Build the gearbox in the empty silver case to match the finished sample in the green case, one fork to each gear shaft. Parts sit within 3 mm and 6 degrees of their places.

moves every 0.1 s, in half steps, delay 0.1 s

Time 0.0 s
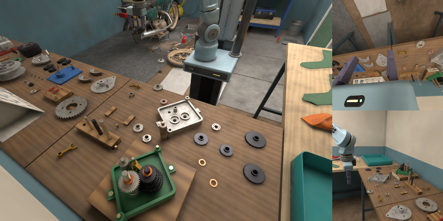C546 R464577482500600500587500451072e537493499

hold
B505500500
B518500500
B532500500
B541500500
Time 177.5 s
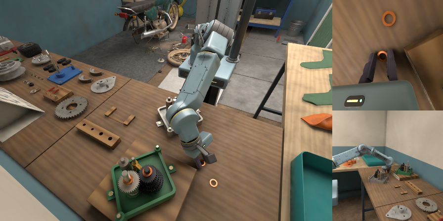C546 R525635307533587463426500433025e543558392

hold
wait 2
R500474508
R497448518
R491430540
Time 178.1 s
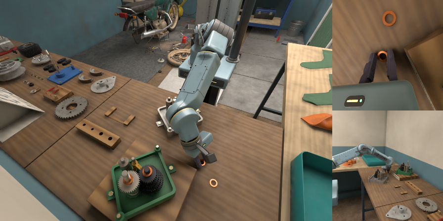C546 R525633308533587463426500433025e544556393

R488428558e513416538
R484430575e511412546
R483440581
R481444587
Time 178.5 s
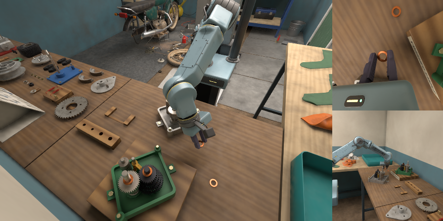C546 R523618319533587463426499433025e546539401

R481448589
R479450593
R479456593
R479468595
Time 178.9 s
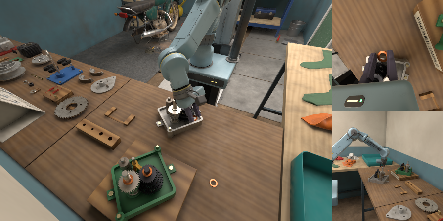C546 R519606339533587463426499433025e546521415

R479484595
R486510566
R493530534
R496526512
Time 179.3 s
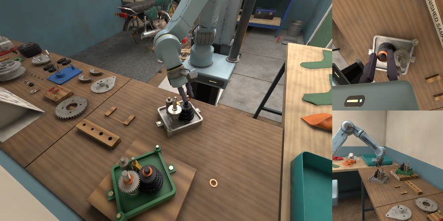C546 R515602358533587463426500433025e544511426

R498510504
hold
hold
R500502500
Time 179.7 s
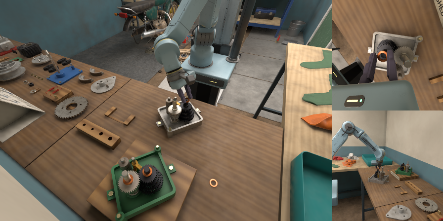C546 R515606359533587463426500433025e543512425

R500504498
R500508498
R500512500
R500512500
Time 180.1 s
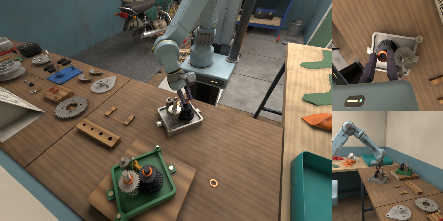C546 R515607359533587463426500433025e543512425

R500510500
R500510502
R500510502
R500510500
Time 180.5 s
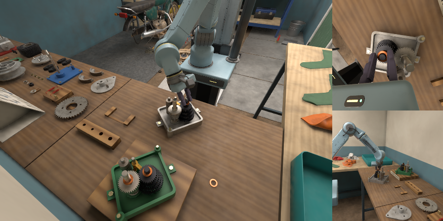C546 R515609359533587463426500433025e542513424

R500510500
hold
hold
R500502498500500500510
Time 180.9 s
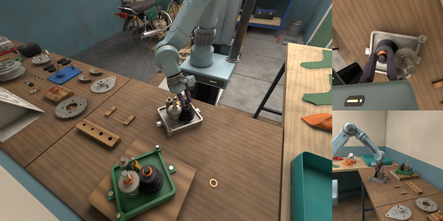C546 R515611359533587463426500433025e542514423

R498502498500500500506
hold
hold
hold
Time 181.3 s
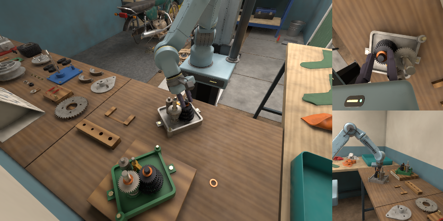C546 R514611359533587463426500433031e542514422

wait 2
R500472498
R504448488500502500500
R513460454498510500500
R521488413498520498500
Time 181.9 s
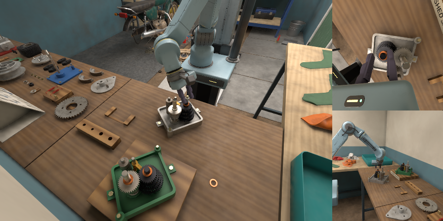C546 R515604357533587462425500434031e543512425

R527512393498524496500e532546445
R525524397496522498500
R523532397496522498500
R525534395496524498500
